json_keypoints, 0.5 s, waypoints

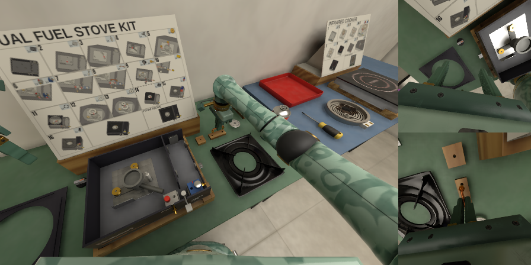R 593 -88 62, 0 0 -100, 91 41 0, 5. L 330 431 256, 0 0 -100, -34 -94 0, 67. Base. Head 0 50. Camera 153 0 544, 64 0 -76, 0 -100 0
{"right": {"points": [592.2, -88.1, 182.4, 581.4, -93.3, 62.4, 603.9, -83.1, 62.4]}, "left": {"points": [330.0, 431.1, 376.2, 315.1, 390.5, 256.1, 344.6, 472.2, 256.2]}, "base": [0.0, 0.0, 0.000], "head": [0.000, 0.870]}

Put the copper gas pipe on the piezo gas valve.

{"right": {"points": [592.6, -87.1, 188.9, 584.0, -92.2, 68.9, 602.2, -83.9, 68.9]}, "left": {"points": [330.0, 431.0, 376.2, 315.1, 390.4, 256.1, 344.5, 472.1, 256.2]}, "base": [0.0, 0.2, -0.001]}
